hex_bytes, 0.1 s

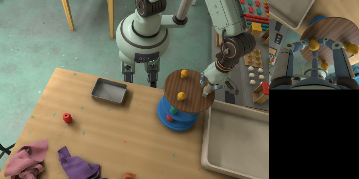R 341 684 434, 0 100 0, -99 0 11, 26, tips 0 -23 147, 21 7 147, -13 11 145. Base. Camera 962, 5 85 52, 100 -6 0

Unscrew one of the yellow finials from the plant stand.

8077F77F38028017C5EDA8007F380D80D8078137EB80B80D800800800
